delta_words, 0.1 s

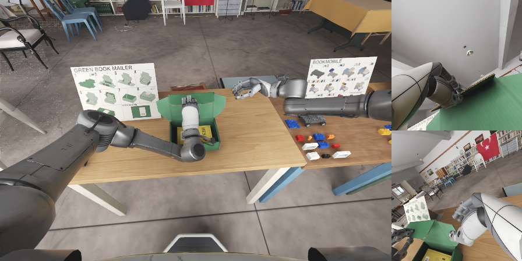R 190 455 600, -89 44 -13, -13 3 99, 32, tips 15 27 134, 25 75 135, 7 75 135, -11 76 131. L -19 461 547, -9 22 97, 7 97 -22, 0, tips 17 -41 134, 25 -56 136, 6 -58 136, -12 -58 132. Base. Head 0 50. Camera 677, 0 77 64, 100 0 0

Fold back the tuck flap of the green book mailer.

R right 1 near 3 tipaway 1 close 1t500500500i500500500m500500500r500500500 L down 1 near 2 tipnear 2t500501501i500500500r500499501 B500500500 E499500
